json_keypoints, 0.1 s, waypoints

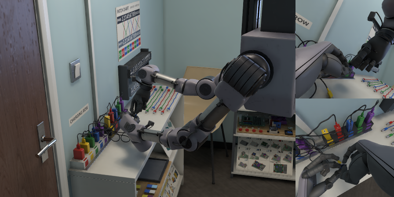R 679 -100 111, -25 57 -78, 76 -39 -52, 0, tips 15 34 109, 22 54 110, 5 45 64, -12 42 57, -28 40 52. L 679 -83 105, 38 -90 -20, -83 -24 -51, 9, tips 21 -34 126, 21 -49 119, 5 -66 125, -11 -32 67, -26 -32 61. Base. Camera -294 1228 785, 53 -78 -34, -83 -55 -3
{"right": {"points": [708.2, -168.6, 205.0, 670.9, -96.4, 116.1, 686.1, -104.3, 105.6], "thumb": [15.5, 34.5, 108.6], "index": [21.5, 54.4, 110.2], "middle": [5.0, 44.8, 64.2], "ring": [-11.6, 41.8, 57.3], "little": [-27.7, 40.0, 52.0]}, "left": {"points": [633.6, 25.1, 128.2, 667.6, -86.7, 97.3, 691.3, -79.8, 111.9], "thumb": [21.4, -33.8, 125.9], "index": [20.7, -48.5, 118.8], "middle": [5.0, -66.3, 124.9], "ring": [-10.6, -32.4, 67.2], "little": [-25.9, -32.2, 60.6]}, "base": [0.0, 0.0, 0.000]}

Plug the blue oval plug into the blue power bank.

{"right": {"points": [708.2, -168.5, 205.0, 671.0, -96.4, 116.1, 686.2, -104.2, 105.6], "thumb": [17.2, 38.7, 106.7], "index": [21.6, 51.3, 107.8], "middle": [5.0, 44.3, 65.0], "ring": [-11.4, 40.6, 58.4], "little": [-27.5, 40.1, 52.0]}, "left": {"points": [634.3, 25.4, 129.2, 671.3, -85.3, 99.7, 687.8, -80.7, 109.9], "thumb": [26.8, -76.2, 104.7], "index": [19.7, -29.2, 105.3], "middle": [5.0, -66.5, 124.9], "ring": [-11.0, -32.7, 67.5], "little": [-25.8, -32.8, 60.3]}, "base": [0.0, -0.5, 0.000]}
